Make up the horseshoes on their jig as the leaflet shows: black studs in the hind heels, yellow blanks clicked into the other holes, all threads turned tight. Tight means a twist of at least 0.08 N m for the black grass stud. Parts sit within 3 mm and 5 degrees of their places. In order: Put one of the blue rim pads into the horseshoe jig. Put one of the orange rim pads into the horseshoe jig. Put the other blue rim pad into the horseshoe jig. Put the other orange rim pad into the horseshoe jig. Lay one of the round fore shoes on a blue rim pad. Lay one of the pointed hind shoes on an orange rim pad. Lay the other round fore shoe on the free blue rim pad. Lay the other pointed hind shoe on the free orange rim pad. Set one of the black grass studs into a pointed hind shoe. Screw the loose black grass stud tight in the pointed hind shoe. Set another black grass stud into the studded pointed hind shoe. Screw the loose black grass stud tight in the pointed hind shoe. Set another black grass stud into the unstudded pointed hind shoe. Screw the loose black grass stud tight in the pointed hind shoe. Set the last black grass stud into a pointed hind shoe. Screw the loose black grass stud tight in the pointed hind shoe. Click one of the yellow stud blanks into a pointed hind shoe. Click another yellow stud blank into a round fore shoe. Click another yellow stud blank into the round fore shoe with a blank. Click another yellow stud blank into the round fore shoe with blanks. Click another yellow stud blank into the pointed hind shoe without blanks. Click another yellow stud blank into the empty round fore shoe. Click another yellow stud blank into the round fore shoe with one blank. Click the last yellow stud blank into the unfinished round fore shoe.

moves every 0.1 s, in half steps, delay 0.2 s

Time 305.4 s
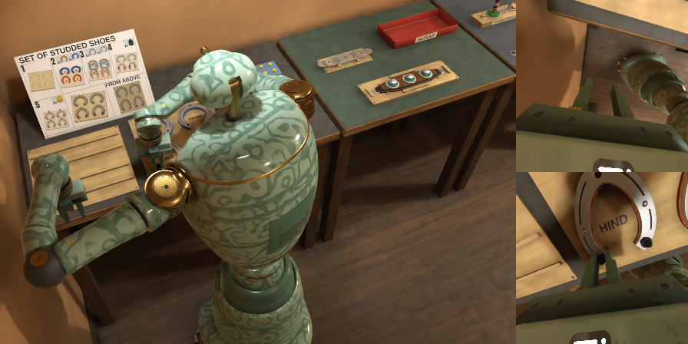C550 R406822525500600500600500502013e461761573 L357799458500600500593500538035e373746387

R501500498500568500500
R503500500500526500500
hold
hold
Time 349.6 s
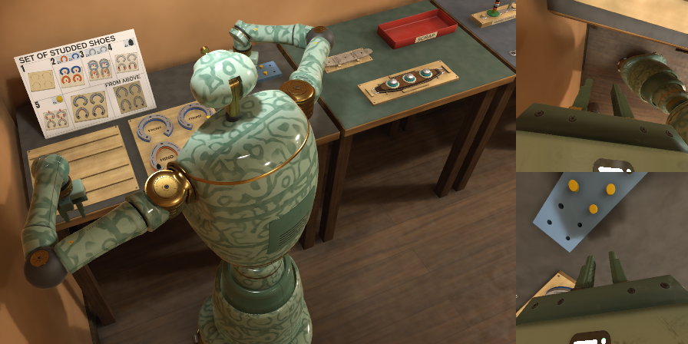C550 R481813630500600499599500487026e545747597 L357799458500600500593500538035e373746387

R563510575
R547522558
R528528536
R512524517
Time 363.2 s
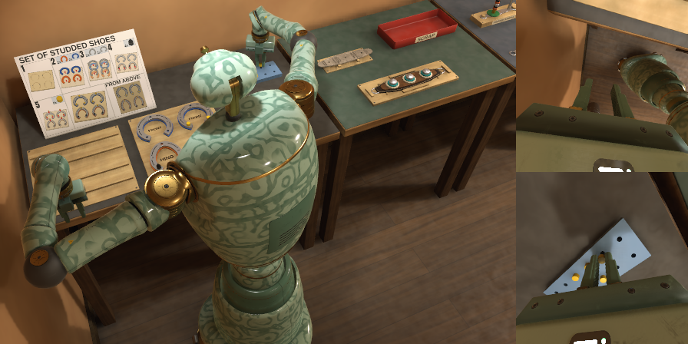C550 R492819660500600501599500487013e531750600 L357799458500600500593500538035e373746387

R419478431
R408492423
R406498419
R406500419
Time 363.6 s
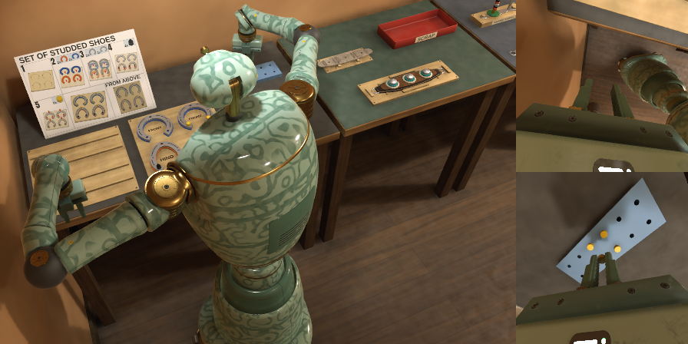C550 R476813646501600501599499487013e531747600 L357799458500600500593500538035e373746387

R404500418
R404500418
R405498421
R405498421
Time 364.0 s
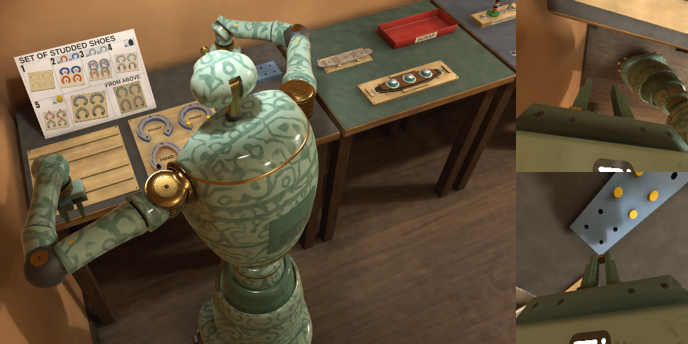C550 R456813628501600501599499487013e521747601 L357799458500600500593500538035e373746387

R407500420
R409500421499500502500
R422504431
R440510447
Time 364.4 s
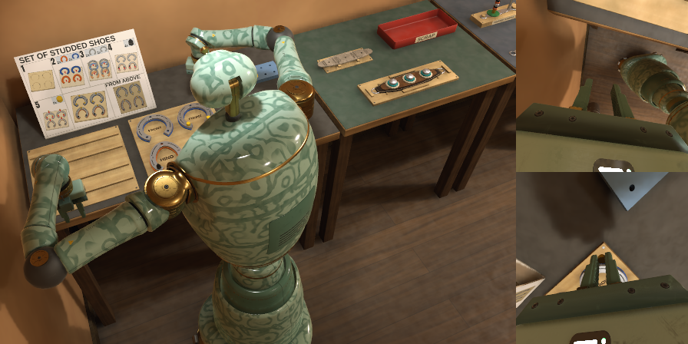C550 R435813611501600501599499487013e506748600 L357799458500600500593500538035e373746387

R461516468
R482518487
R496516495
R501510498
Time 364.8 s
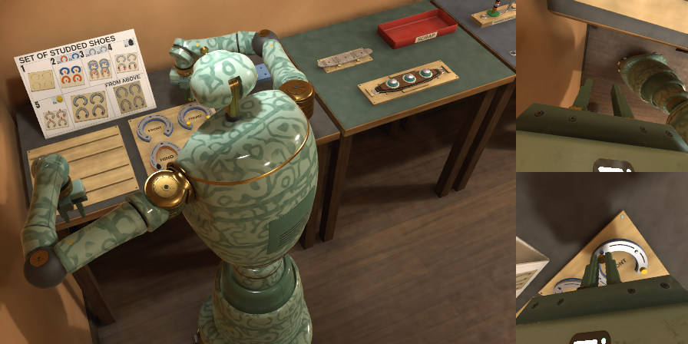C550 R426817603500600500599500487013e497751598 L357799458500600500593500538035e373746387

R500506500
R500504500
hold
hold
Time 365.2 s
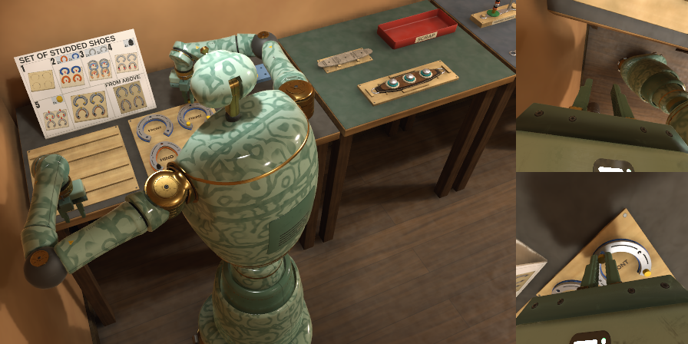C550 R426818603500600500599500487013e497752598 L357799458500600500593500538035e373746387

R502500501
hold
hold
R501500498
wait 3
R500502500
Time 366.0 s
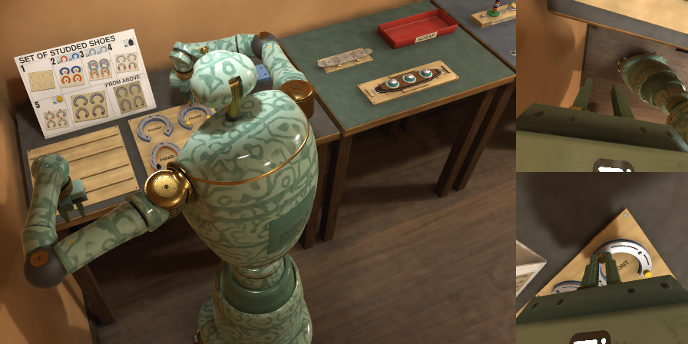C550 R426819603500600500599500487013e497752598 L357799458500600500593500538035e373746387

R502506501
R503510500
R501512498
R500512500
R500510500
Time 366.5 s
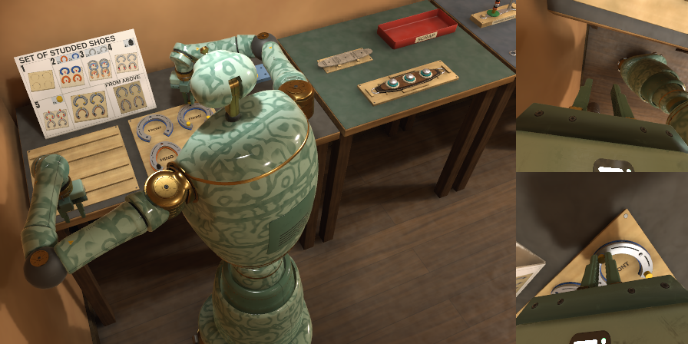C550 R426820603500600500599500487013e497753598 L357799458500600500593500538035e373746387

R500506500
hold
hold
R500502500
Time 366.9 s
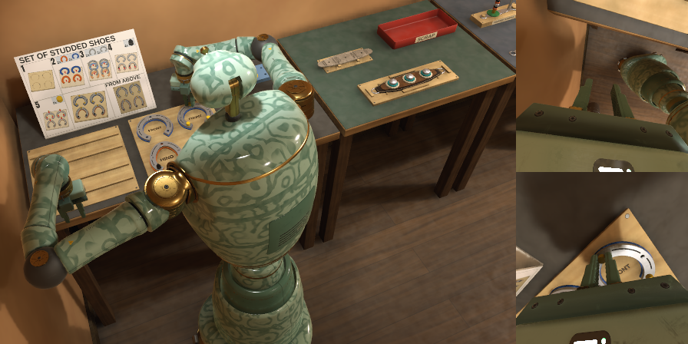C550 R426822603500600500599500487013e497754597 L357799458500600500593500538035e373746387

R500504500
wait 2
R500510500
R502516501
R503522500
R502524501
R502526501
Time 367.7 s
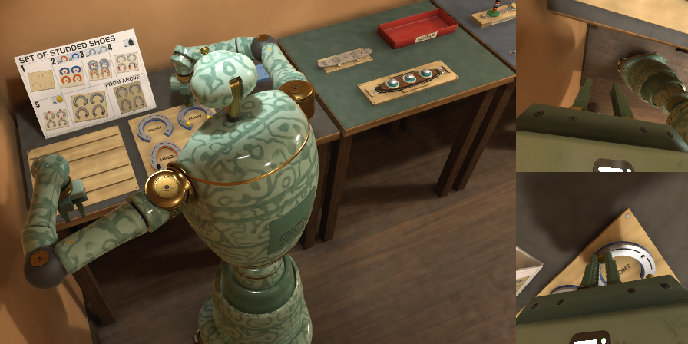C550 R426822603500600501599501487013e497754597 L357799458500600501593500538035e373746387

R502524501
R500518500
R500512500
R500508500
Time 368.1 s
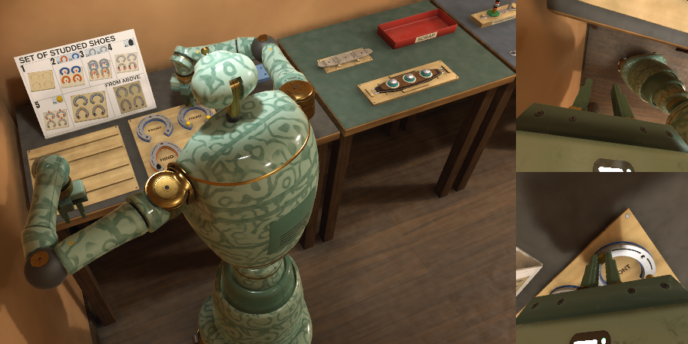C550 R426823603500600501599500487013e497754597 L357799458500600500593500538035e373746387

R500506500
hold
hold
R500504500500498500513
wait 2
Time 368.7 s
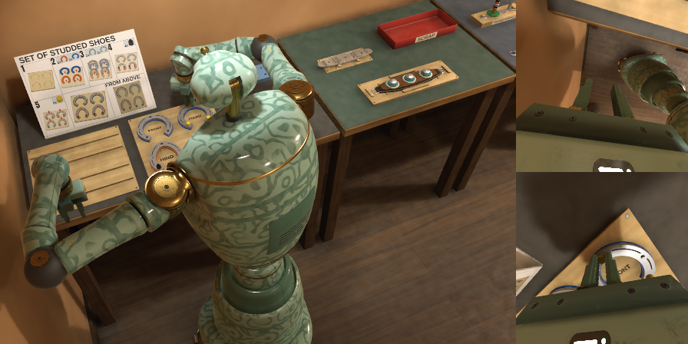C550 R426823603500600500599500487013e497754597 L357799458500600500593500538035e373746387

hold
R500498500
R502488501
R508470506
R520452513
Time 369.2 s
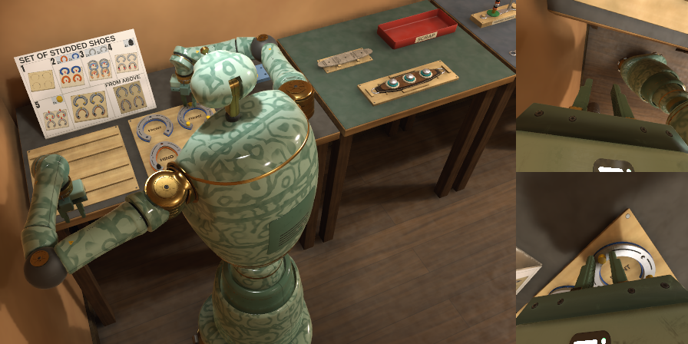C550 R426822603500600500599500488026e497753597 L357799458500600500593500538035e373746387

R544452528
R570470547
R590486563
R600494570
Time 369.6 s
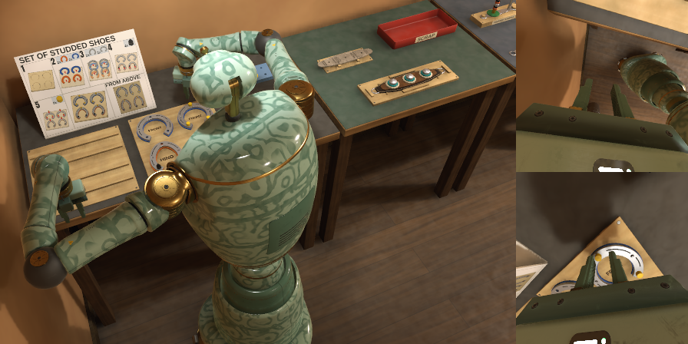C550 R433814608500600501599500488026e506748600 L357799458500600500593500538035e373746387

R603498570
R604500571
R603500573
R603500573
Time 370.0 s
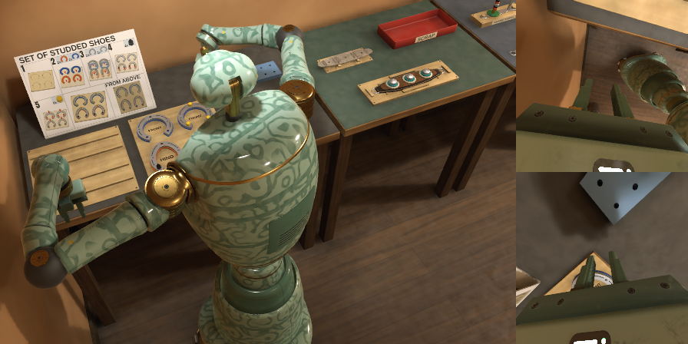C550 R454813623500600500599500488026e524747601 L357799458500600500593500538035e373746387

R603502570
R601502569500500500500
R587508561
R566522545e515498496
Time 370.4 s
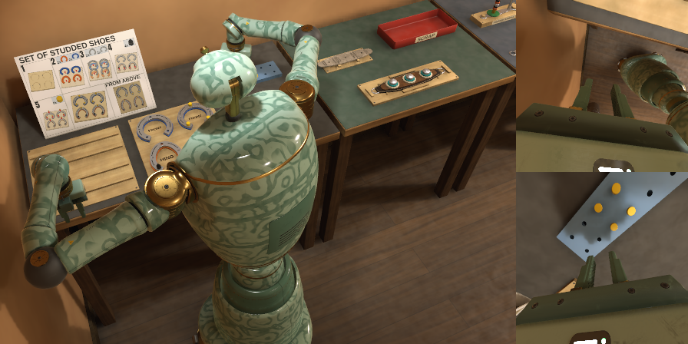C550 R479813641500600500599500488026e537747599 L357799458500600500593500538035e373746387

R541528528e507502498
R519522514
R508516503
R500508500
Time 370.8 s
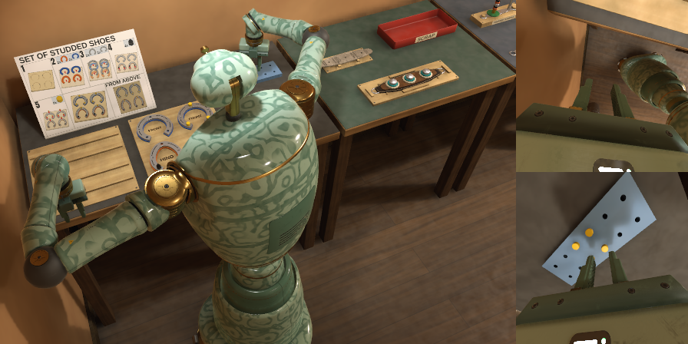C550 R488817648500600499599500488026e539748598 L357799458500600500593500538035e373746387

R498504499
R500502500
hold
hold
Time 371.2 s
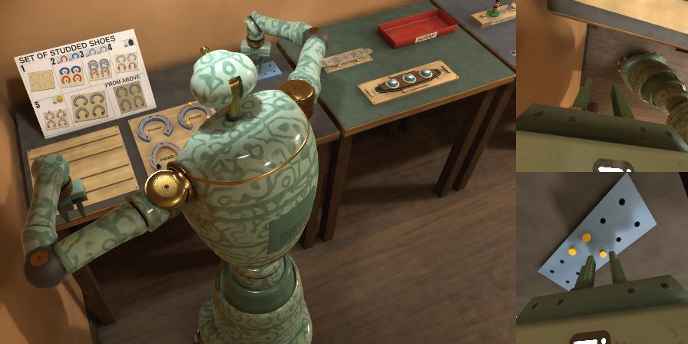C550 R489819648500600500599500488026e539749598 L357799458500600500593500538035e373746387

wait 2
R501504496
R502510494
R502520497
R501526498
